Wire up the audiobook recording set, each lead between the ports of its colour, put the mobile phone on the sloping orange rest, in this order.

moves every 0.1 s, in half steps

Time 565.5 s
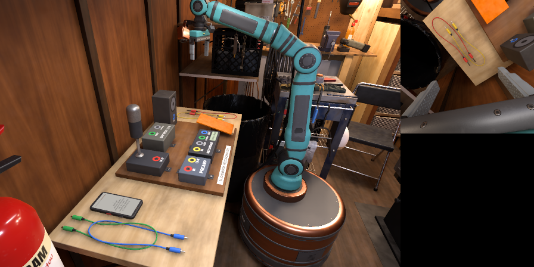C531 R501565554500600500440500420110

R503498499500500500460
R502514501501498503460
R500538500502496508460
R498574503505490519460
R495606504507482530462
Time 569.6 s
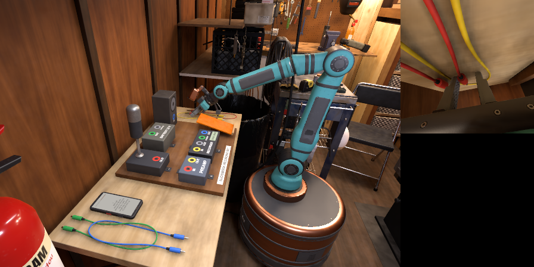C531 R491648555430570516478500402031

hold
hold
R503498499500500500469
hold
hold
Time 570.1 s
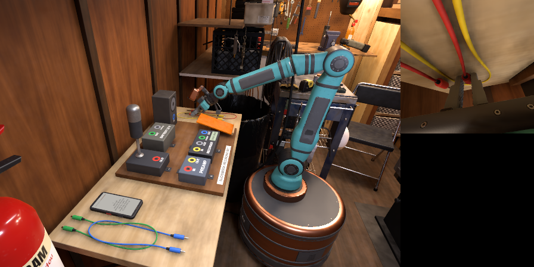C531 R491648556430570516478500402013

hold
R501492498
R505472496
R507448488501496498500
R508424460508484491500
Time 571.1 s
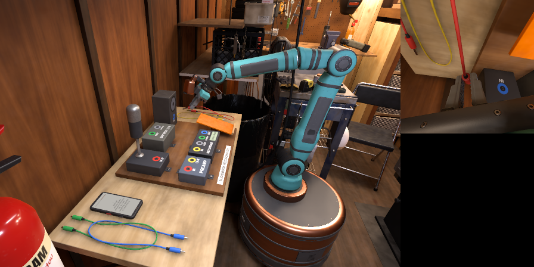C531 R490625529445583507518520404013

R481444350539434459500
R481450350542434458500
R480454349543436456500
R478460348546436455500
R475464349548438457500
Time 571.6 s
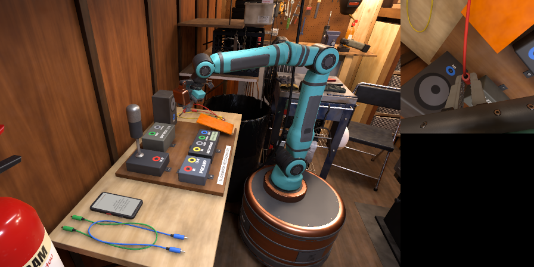C531 R485615497470594516568533435013

R475468349549440458500
R473472350548444459500
R472476351548448459500
R469480352549454462500
R465484350547458465500
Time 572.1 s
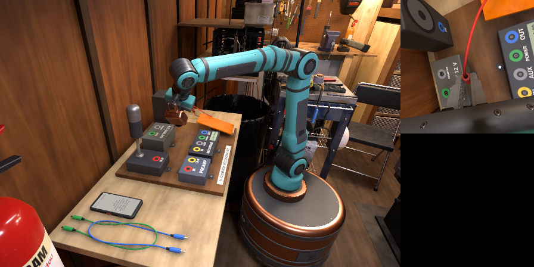C531 R477609464487590542595524480013

R460492351545462469500
R454500352542466470500
R446514362539472475500
R442526373534478479500
R446540397527484483500
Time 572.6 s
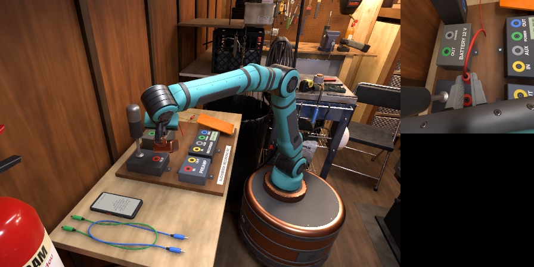C531 R465611434492576564600505506013

R455548423520488486500
R472548454511492493500
R488542478
R497526493
R503510499500500500500
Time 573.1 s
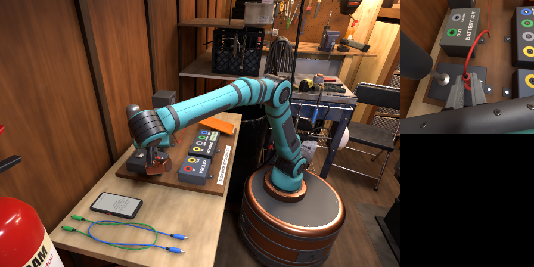C531 R460620426492572569599500511013

hold
R503498499
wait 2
R502500501
R502504501502500501500
R502508501
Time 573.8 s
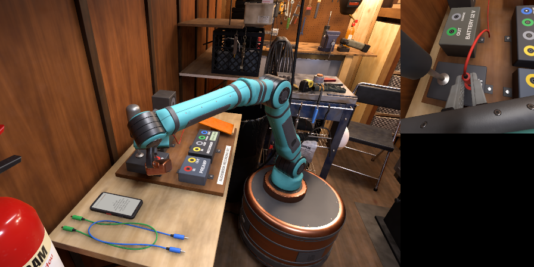C531 R460621426493572569599500511013

R502510501
R502510501502500501500
R502510501
R503510499
R502512501
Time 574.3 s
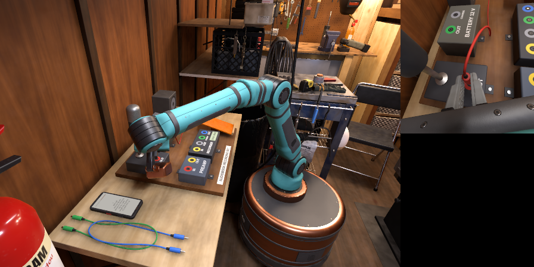C531 R460624426493571570599500511013

R502512501
R502512501
R502512501
R502514501
R502514501
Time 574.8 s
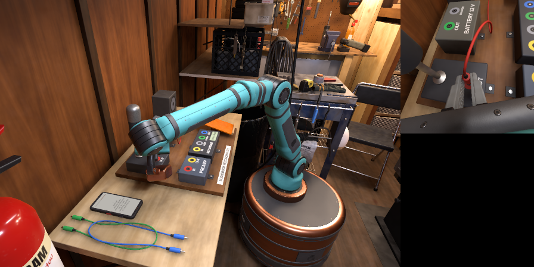C531 R460626426493571570599500511013

R502512501
R502516501
R502518501
R502520501498500499500
R502520501
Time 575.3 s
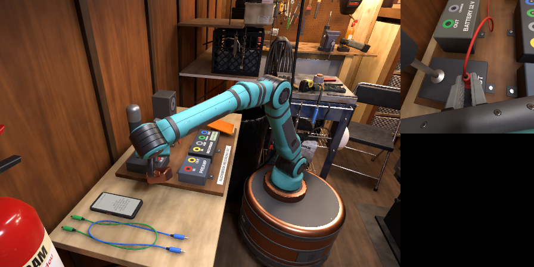C531 R460629426492571570599500511013

R502520501
R502520501
R502522501
R502526501
R502498501
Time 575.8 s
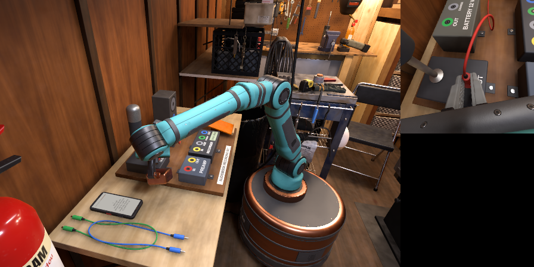C531 R460630426492570571599500511013

hold
hold
hold
hold
hold
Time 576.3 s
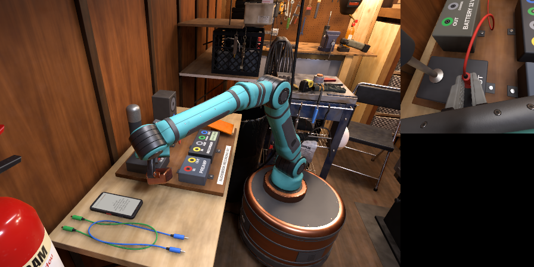C531 R460630426493571570599500511013

R503498499499500502518
hold
hold
hold
R502488492
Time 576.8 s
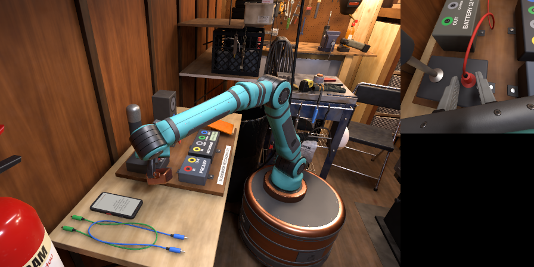C531 R460630426492571570599500511031

R505470477
R511444467498512511500
R523412470490530531500
R539396493481548554500
R564396530472558572500
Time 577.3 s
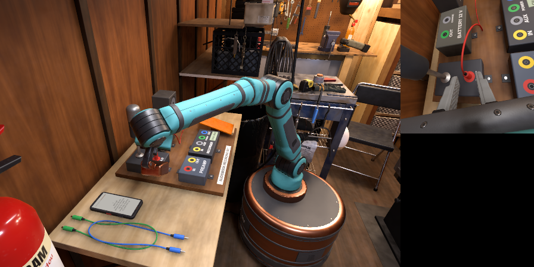C531 R464615421490574567597521491031

R579412558464560581500
R586428574457558586500
R582442576452558586500
R580450577445560581500
R577456578442564575500
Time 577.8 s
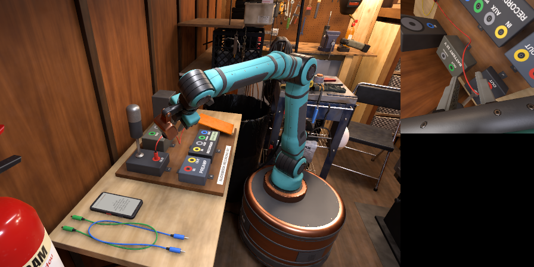C531 R482601437467580550552559439031

R575458581441570565500
R571462583443580554500
R567468586448588543500
R562474590454598533500
R560480590462604524500
